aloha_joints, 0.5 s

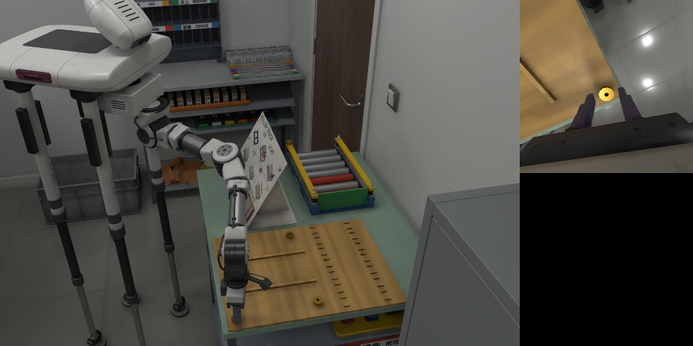R joints 15 93 107 57 -102 -77 -87, 726 -452 50, 0 -1 -100, 28 -96 1, 42. Torso joints 674. Base. Camera 1137 -1371 1169, -29 79 -54, 94 33 -2
[0.267, 1.628, 1.870, 1.002, -1.789, -1.347, -1.515, 0.38, 0.674, 0.000, 0.000, 0.000]

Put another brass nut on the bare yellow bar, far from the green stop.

[0.274, 1.597, 1.879, 1.009, -1.762, -1.327, -1.526, 0.38, 0.674, 0.000, 0.000, 0.000]
